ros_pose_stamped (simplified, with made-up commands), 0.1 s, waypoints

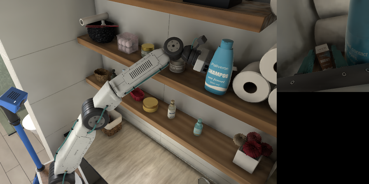R 901 -387 762, 50 -84 -19, -86 -51 0, 42. Camera 261 -733 1137, 44 67 -59, 83 -56 -2
pose: {position: {x: 0.9008, y: -0.3870, z: 0.7622}, orientation: {x: 0.672, y: -0.382, z: 0.551, w: 0.314}}
gripper: {position: 0.0423}

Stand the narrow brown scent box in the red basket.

pose: {position: {x: 0.9006, y: -0.3859, z: 0.7626}, orientation: {x: 0.670, y: -0.388, z: 0.548, w: 0.317}}
gripper: {position: 0.0406}
